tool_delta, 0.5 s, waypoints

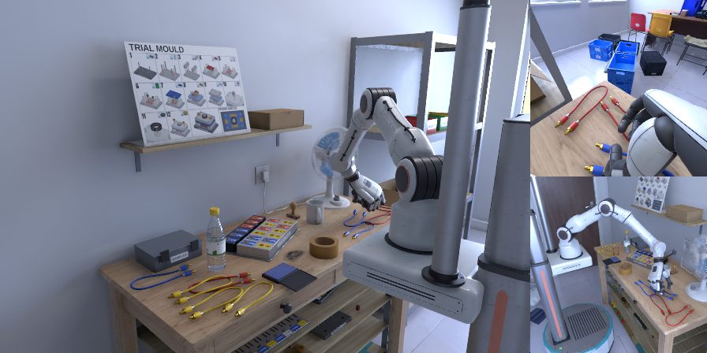R 463 583 1712, 4 86 51, 92 17 -36, 12, tips 24 43 155, 25 91 156, 9 61 105, -14 57 94, -30 56 85. Base. Camera 641, 0 25 97, 100 0 0

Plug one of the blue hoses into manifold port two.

R493501561500496500499t500499500i500500500m500500500r500500500l500500499
